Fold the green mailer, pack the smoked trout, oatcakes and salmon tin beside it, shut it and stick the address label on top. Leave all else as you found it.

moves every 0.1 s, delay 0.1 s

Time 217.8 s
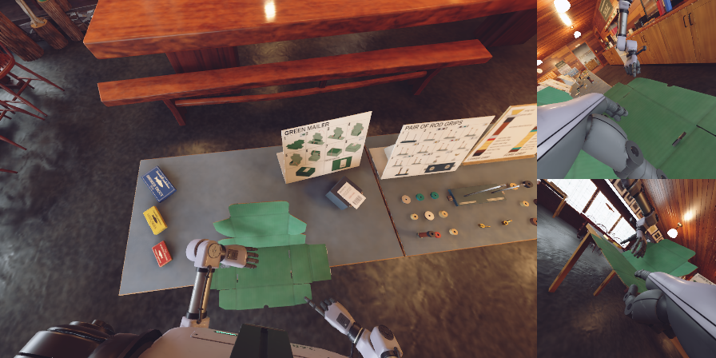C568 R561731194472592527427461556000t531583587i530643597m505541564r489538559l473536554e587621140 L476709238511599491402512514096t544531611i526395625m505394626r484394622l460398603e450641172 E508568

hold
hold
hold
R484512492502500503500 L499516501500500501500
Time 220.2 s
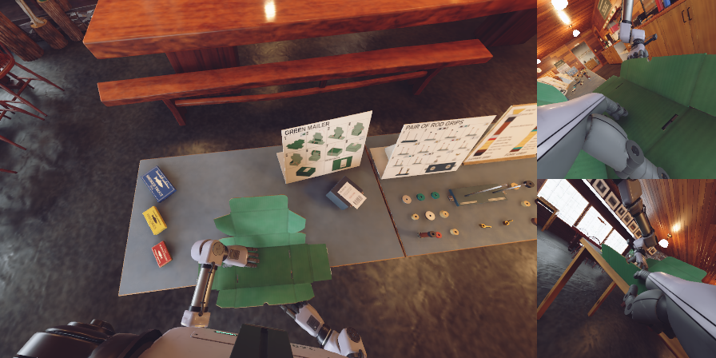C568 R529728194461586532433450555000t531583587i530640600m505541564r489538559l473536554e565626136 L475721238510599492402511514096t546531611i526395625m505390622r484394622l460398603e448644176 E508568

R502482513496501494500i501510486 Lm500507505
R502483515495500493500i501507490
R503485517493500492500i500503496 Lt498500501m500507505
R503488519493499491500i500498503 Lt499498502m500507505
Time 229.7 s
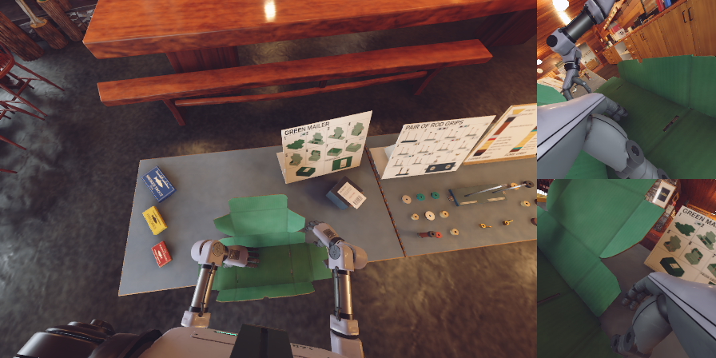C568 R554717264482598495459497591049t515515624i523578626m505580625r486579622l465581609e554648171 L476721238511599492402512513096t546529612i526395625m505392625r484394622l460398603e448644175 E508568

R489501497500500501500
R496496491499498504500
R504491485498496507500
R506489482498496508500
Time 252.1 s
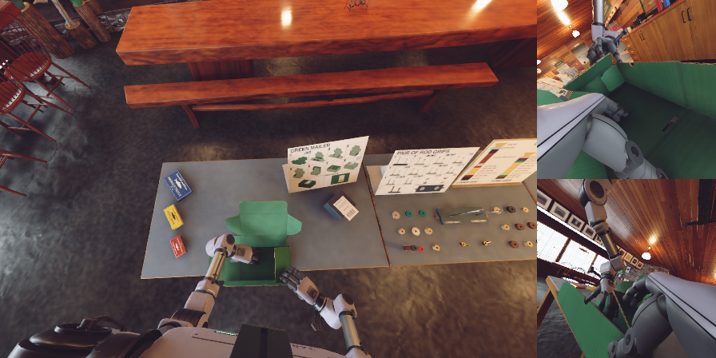C568 R525734215434569530455432558065t515507624i524587625m505587625r486587622l464587609e566643161 L477755239510599491403512521096t544529613i526395625m505395624r484394622l460398603e448651198 E508568

R500501500 L500501500m500498501
Lt499501499m500497501
Ri500498500 Lm500496501
Lm500497500
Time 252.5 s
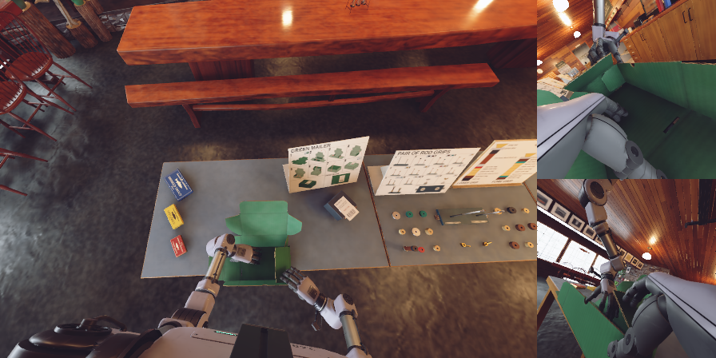C568 R526733215434569530455432558066t515507624i524588626m505587625r486587622l464587609e566643161 L477755239511599491403513521096t544533611i526395625m505394626r484394622l460398603e448651198 E508568

Lt500499501m500499500
Lt500498502m500502499
Ri500497499 Lm500504499
Lt500497502m500504499
Lt500496502m500506499
R500500500 L500500500t500497502m500505500
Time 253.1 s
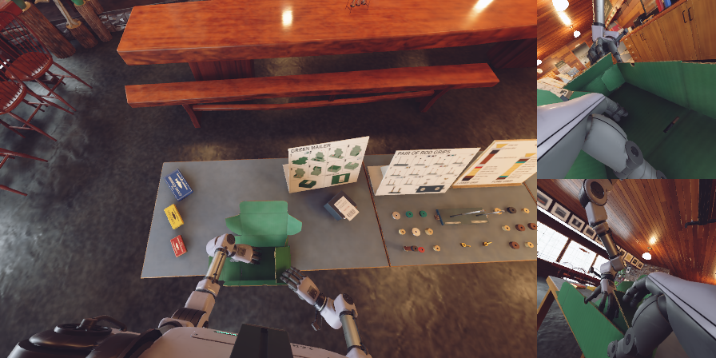C568 R526733215434569530455432558065t515507624i524587625m505587625r486587622l464587609e566643161 L477755239511599491403512521096t543531611i526395625m505394624r484394622l460398603e448651198 E508568

L500498500t499501500m500504501
Rt499500500 L501493499t499504497m500499501
Ri500497501 L500488499t499505496m500496501
L500486500
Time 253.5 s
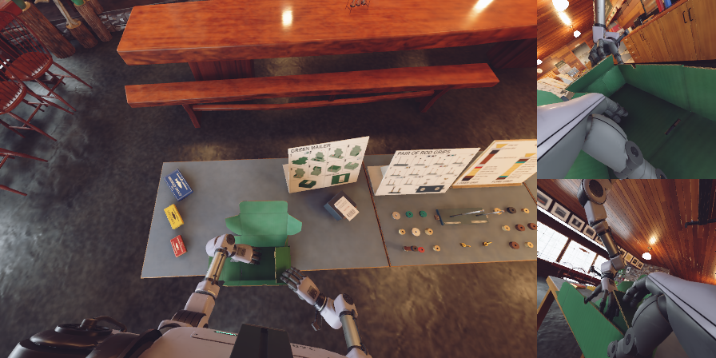C568 R526733215434569530455432558065t515506624i524587625m505587625r486587622l464587609e566643160 L477752239511599491403512521096t543532611i526395625m505397625r484394622l460398603e449651197 E508568

Rt499501500 L495484502499497499500t500501500
L484480507497491497500t500499502
Ri500498500 L474478510494486496500t500498502
L471478511494484495500
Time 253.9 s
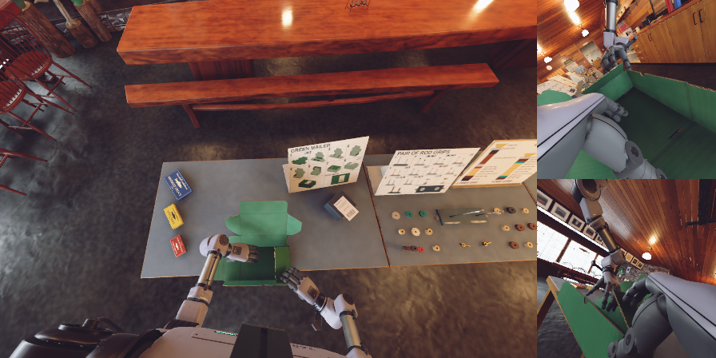C569 R526733215434569530455432558065t515507624i524586626m505587625r486587622l464587609e566643160 L473744241514598489402515512096t543529613i526395625m505394626r484394622l460398603e445650192 E508568

Rt500501500 L473480510494483495500
L475483509494483495500
L476484510494483495500
L476486508494483494500
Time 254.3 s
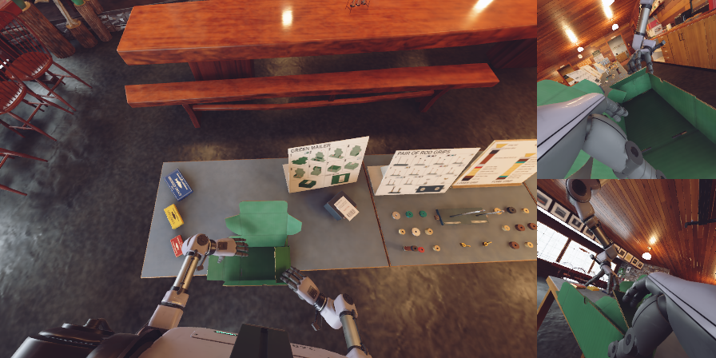C569 R526733215434569530455432558065t515507624i524586626m505587625r486587622l464587609e566643160 L463737245523596485403521489096t543532612i526395625m505394626r484394622l460398603e428647189 E508568

L479489507494484494500
Ri500499500 L480490507494484495500
L481492508495484495500
L482494507494483495500
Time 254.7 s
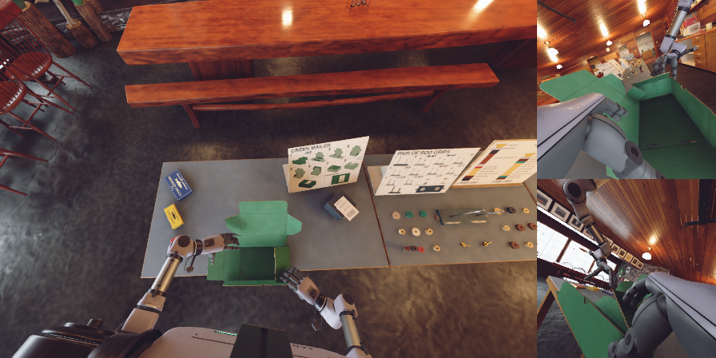C568 R526733215434569530455432558065t515507624i524586626m505587625r486587622l464587609e566643160 L453730249535592484412527460096t543532612i526395625m505394626r484394622l460398603e414643188 E508568

L483495507494483495500
L485496507494484494500
L486497508494484494500
L488499508495484495500
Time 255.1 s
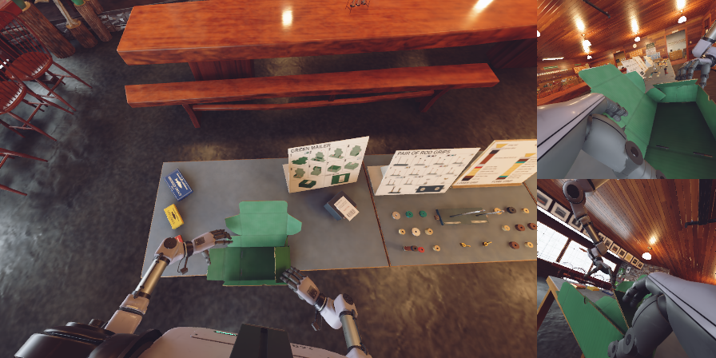C568 R526733215434569530455432558065t515507624i524587625m505587625r486587622l464587609e566643160 L447728252547587486428529437096t543532611i526395625m505394626r484394622l460398603e405638188 E508568

L489500508495484495500
L490501509494484495500
L492501511494484494500
L493502512494484494500
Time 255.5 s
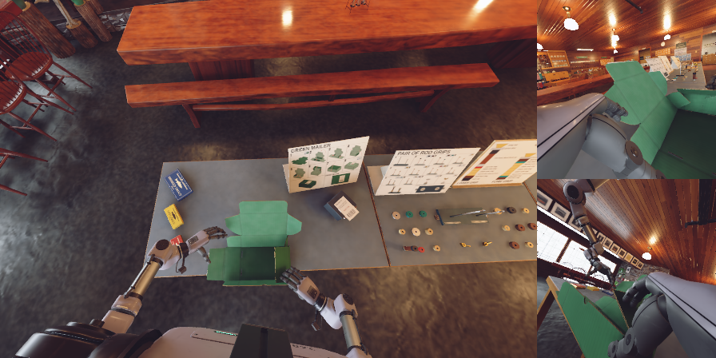C568 R526733215434569530455432558065t515507624i524587625m505587625r486587622l464587609e566643160 L443728255556583490445527421096t543532611i526395625m505394626r484394622l460398603e401636189 E508568

L494502513494484495500
L496503514494484495500
L497503515494484494500
L498503518494484494500
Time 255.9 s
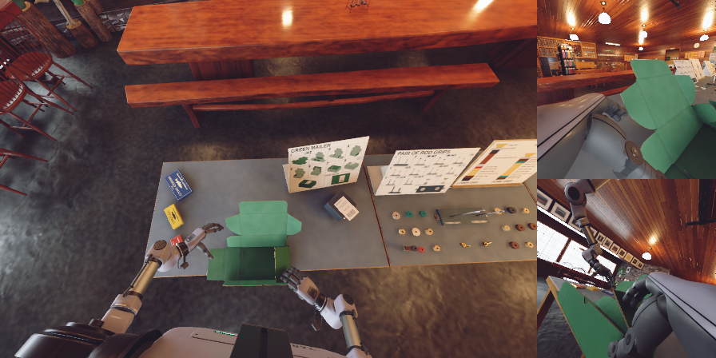C568 R526733215434569530455432558065t515507624i524587625m505587625r486587622l464587609e566643160 L440729262565576498472522407096t543532611i526395625m505394626r484394622l460398603e401637190 E508568

L500503520494485495500
L501503523493484494500
L501502520494486495500
L501500511
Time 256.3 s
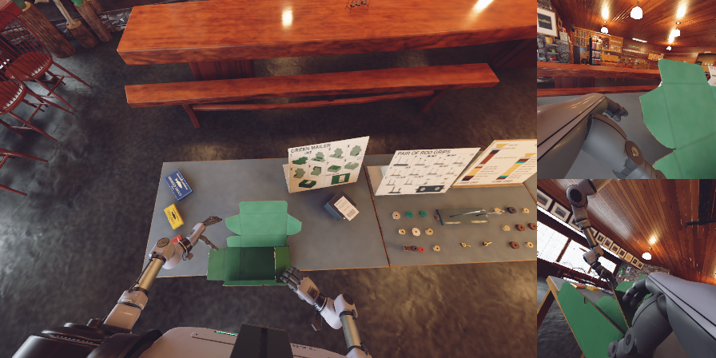C568 R526733215434569530455432558065t515507624i524587625m505587625r486587622l464587609e566643160 L440730272571570507496513401096t543532611i526395625m505394626r484394622l460398603e403639192 E508568

hold
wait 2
L500500500
Lt495498503
Lt491492507
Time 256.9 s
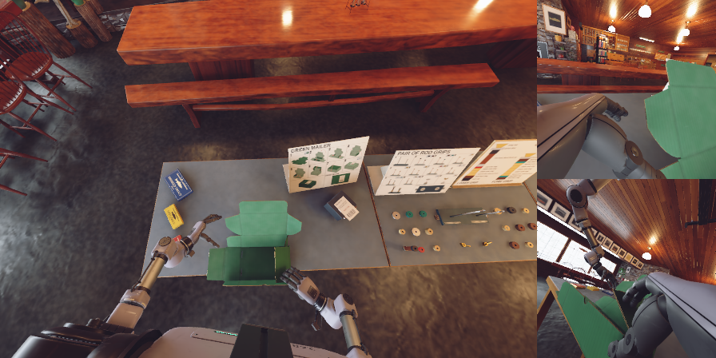C568 R526733215434569530455432558065t515507624i524587625m505587625r486587622l464587609e566643160 L441730273571570508500512401096t543532611i526395625m505394626r484394622l460398603e404640192 E508568

Lt478486510
Lt482486508
Rt501500500
Lt491493503
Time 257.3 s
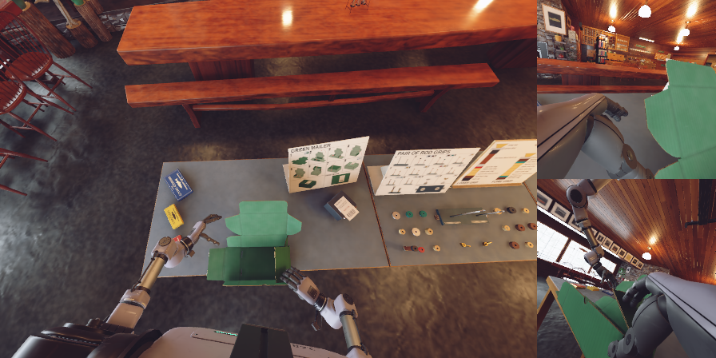C568 R526733215434569530455432558065t515507624i524587625m505587625r486587622l464587609e566643160 L441730273571570508500512401096t524519621i526395625m505394626r484394622l460398603e404640192 E508568

hold
Rt499500500
Rt499500500 L502501500500497498500t498497501i500503501m500502500r500503500l500502501
L506501499499492494500t499494501i499507501m500506500r501506500l501504502
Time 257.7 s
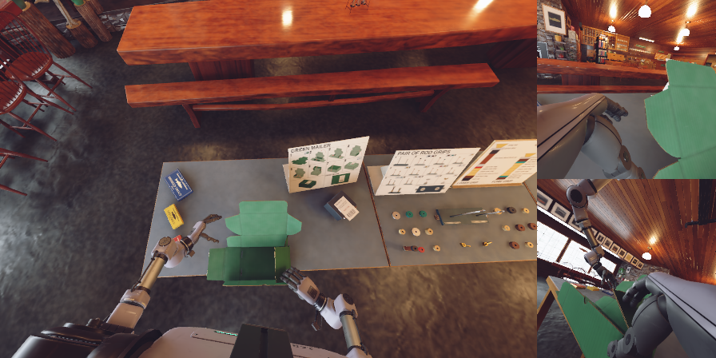C568 R526733215434569530455432558065t516507624i524587625m505587625r486587622l464587609e566643160 L441730273571570508500512401096t516512623i526395625m505394626r484394622l460398603e404640192 E508568

L510501499498488490500t500491501i499509501m500509500r501509500l501506504
L512501498498487488500t500489501i499509500m500511500r501510500l501507504
L513501499499489490500t500489501m500511500r501511500
L514501500499494495500t500492500i500505499m500511500r501511500l501506502
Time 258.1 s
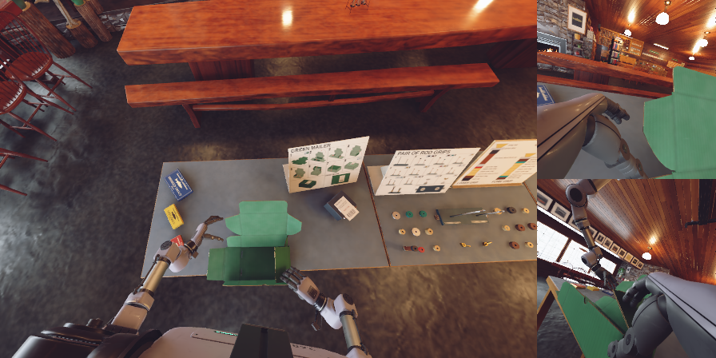C568 R526733215434569530455432558065t515507624i524587625m505587625r486587622l464587609e566643160 L444730273577562517514510401088t515506624i525404627m505401625r485401622l461402605e408641191 E508568

L514500501i499507499m500505500r500505500l501507502
Ri500498500 L514499502t500499498i500503500m500505500r500505500l502508502
L513500501i500503500m500504500r500503500
L514500501t500496500i500503500
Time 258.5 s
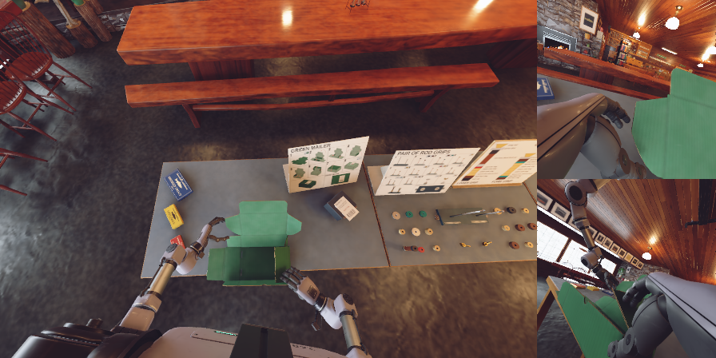C568 R526733215434569530455432558065t515507624i524587625m505587625r486587622l464587609e566643160 L451730274579557522522507403068t515496624i524413625m505412626r486412622l463412609e412643190 E508568

L511500501t500495500
L506500501t500493500m500502500
Lt499500500m500500499
Lt500499500m500499500
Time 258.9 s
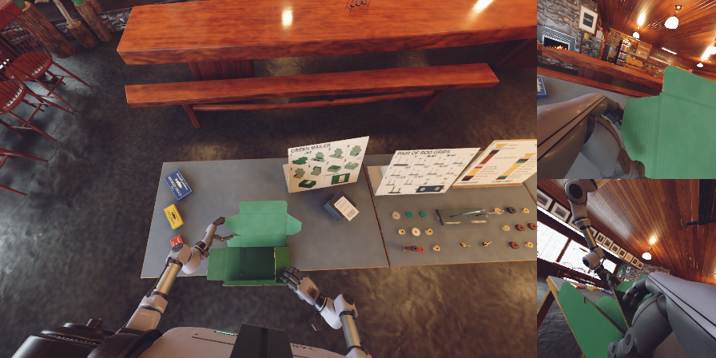C568 R526733215434569530455432558065t515507624i524587625m505587625r486587622l464587609e566643160 L455730274579557522522507403061t515492624i524415625m505416626r486415622l464415610e415644189 E508568

Lt500501500m500499500
L500498499t500497500i500503500m500503500r500503500l500502500
L500495496499501499500t500495500i500505500m500505500r500505500l501504500
Ri500497500 L500493493498502498500m500505500
L500492493498502498500t500496500i500505500m500505500r500505500l501504500
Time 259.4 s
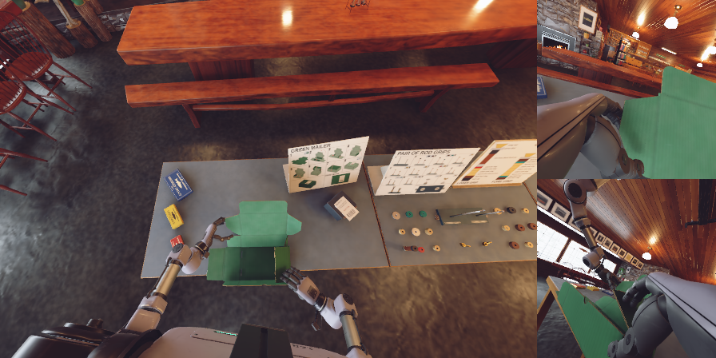C568 R526733215434569530455432558065t515507624i524587625m505587625r486587622l464587609e566643160 L456729273580556521521507403056t515489625i524418625m505418625r486417622l464417610e415643188 E508568

L500492494498502498500t500496500i500505500m500505500r500505500l501504500
L500492495498503497500t500496500i500505500m500505500r500505500
L500491495498503497500t500496500i500505500m500505500r500505500l501504500
Ri500498500 L500492495499502498500t500496500i500505500m500505500r500505500l501503500
